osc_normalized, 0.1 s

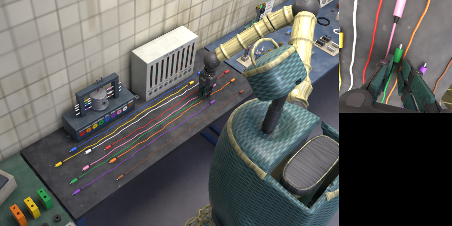R 572 -354 846, -1 5 -100, -100 3 1, 21. Base. Camera -266 881 2312, 44 -51 -74, -70 -71 7

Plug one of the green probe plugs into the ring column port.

[-0.014, 0.001, -0.017, 0.000, 0.000, 0.000, 0.63, 0.000, 0.000, 0.000]
